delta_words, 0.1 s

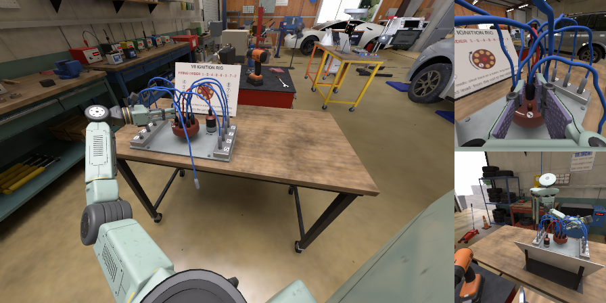R -253 321 626, 82 18 54, 55 -1 -83, 18. Base. Head -29 41. Camera 1349, 0 66 75, 100 0 0

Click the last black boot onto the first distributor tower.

R right 1 down 3 tipaway 0 close 18 B500500500 E500500
